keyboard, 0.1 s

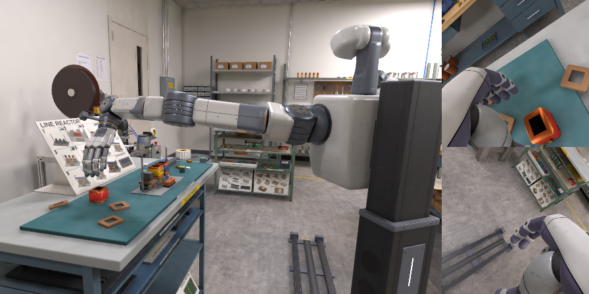R 661 97 1378, 0 100 1, -31 -1 95, 66, tips 15 6 125, 24 87 126, 6 87 126, -9 40 66, -21 39 60. L -408 241 887, 0 100 0, 9 0 100, 77, tips 15 -1 124, 21 -93 126, 4 -93 125, -13 -94 121, -28 -94 107. Base. Camera 1223, 0 18 98, 100 -2 0

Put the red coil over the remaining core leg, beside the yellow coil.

-
